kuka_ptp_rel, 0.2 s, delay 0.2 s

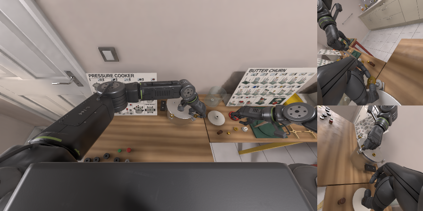R joints 66 104 -95 118 116 -36 -58, 336 -395 202, 0 0 -100, 65 76 0, 8, tips 15 25 91, 14 54 92, 5 36 62, -8 33 55, -18 33 50. L joints 68 -3 -92 76 90 -52 -38, 381 -206 166, 0 -1 -100, 35 94 0, 8, tips 15 -25 90, 15 -54 91, 5 -37 53, -8 -36 47, -18 -35 43. Torso joints 889. Base. Head 0 58. Camera 122 -3 695, 53 0 -85, 0 -100 0

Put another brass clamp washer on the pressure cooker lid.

R: GRIP(8.0)
L: PTP_REL {A1 -0.71, A2 -0.51, A3 -0.39, A4 -1.17, A5 -0.34, A6 0.34, A7 -0.38}
L: GRIP(0.0)
